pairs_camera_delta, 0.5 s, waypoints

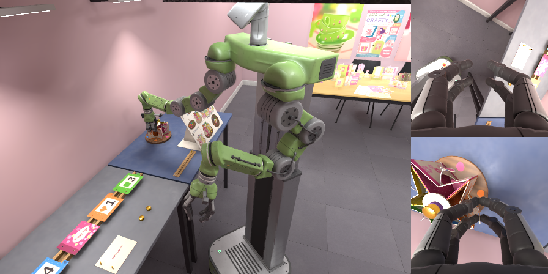R -366 -51 1705, 6 77 64, -6 64 -77, 0, tips 18 -6 146, 18 7 146, -18 7 146, -18 -7 146. L -33 281 889, -24 90 36, -97 -22 -10, 24, tips 19 20 147, 18 -20 146, -18 -20 146, -18 20 146. Base. Camera 952, -4 -85 -53

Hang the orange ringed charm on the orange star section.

R: position x=+0 y=+0 z=+8 thumb thumb_x=+0 thumb_y=+2 thumb_z=-1 index index_x=+0 index_y=-3 index_z=-1 middle middle_x=+0 middle_y=-4 middle_z=-2 ring ring_x=+0 ring_y=+4 ring_z=-2 | L: position x=+0 y=+0 z=+0 grip=+1 thumb thumb_x=+0 thumb_y=+0 thumb_z=+0 index index_x=+0 index_y=+0 index_z=+0 middle middle_x=+0 middle_y=+0 middle_z=+0 ring ring_x=+0 ring_y=+0 ring_z=+0 | base forward=+0 left=+0 turn_left=+0.0
